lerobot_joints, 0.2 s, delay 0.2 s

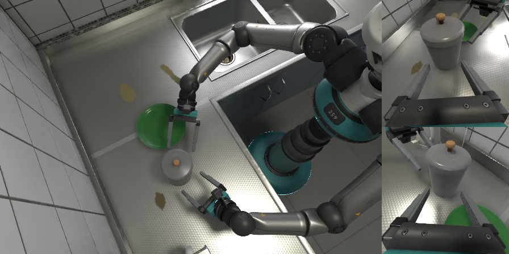R joints 30 56 -39 91 -80 42 -50, 503 -190 885, 51 65 -56, 79 -61 1, 80. L joints 43 17 -39 72 -101 60 -53, 528 -48 884, 24 -80 -55, -96 -29 0, 80. Torso joints 241. Camera 612 78 1831, -17 -31 -93, -88 48 0
{"right_j1.pos": 30.4, "right_j2.pos": 56.3, "right_j3.pos": -39.1, "right_j4.pos": 90.6, "right_j5.pos": -79.7, "right_j6.pos": 42.4, "right_j7.pos": -50.1, "right_grip.pos": 100, "left_j1.pos": 42.8, "left_j2.pos": 17.2, "left_j3.pos": -38.6, "left_j4.pos": 72.0, "left_j5.pos": -101.0, "left_j6.pos": 60.1, "left_j7.pos": -52.5, "left_grip.pos": 100, "t1.pos": 240.6}

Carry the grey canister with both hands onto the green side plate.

{"right_j1.pos": 34.4, "right_j2.pos": 50.8, "right_j3.pos": -41.8, "right_j4.pos": 86.4, "right_j5.pos": -83.5, "right_j6.pos": 42.9, "right_j7.pos": -48.1, "right_grip.pos": 100, "left_j1.pos": 45.1, "left_j2.pos": 11.9, "left_j3.pos": -39.9, "left_j4.pos": 65.7, "left_j5.pos": -103.0, "left_j6.pos": 58.4, "left_j7.pos": -53.2, "left_grip.pos": 100, "t1.pos": 240.4}
